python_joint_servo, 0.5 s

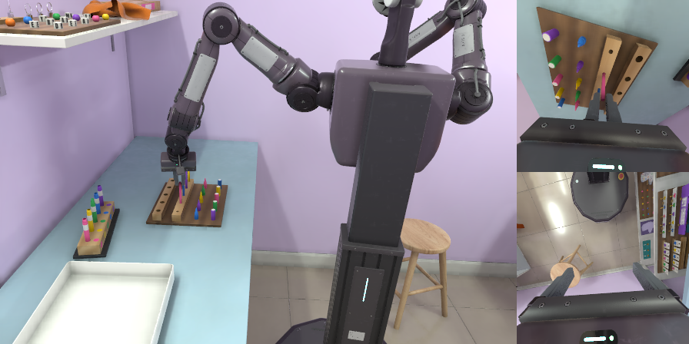R joints 144 1 -132 118 -32 33 -158, 375 -4 243, 0 0 -100, 0 100 0, 110. L joints 23 134 -112 112 17 16 97, 89 619 123, 37 11 -92, -29 96 0, 11. Torso joints 771. Base. Camera -1087 207 730, 90 11 -42, 14 -99 5
right.servo_j([2.519, 0.026, -2.312, 2.053, -0.558, 0.575, -2.751])
right.gripper.move(0.110)
left.servo_j([0.402, 2.331, -1.961, 1.954, 0.303, 0.281, 1.689])
left.gripper.move(0.011)
torso.move(0.771)
base.move(0.000, 0.000, 0.000)

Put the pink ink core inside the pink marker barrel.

left.servo_j([0.394, 2.348, -1.951, 1.963, 0.297, 0.290, 1.693])
left.gripper.move(0.004)
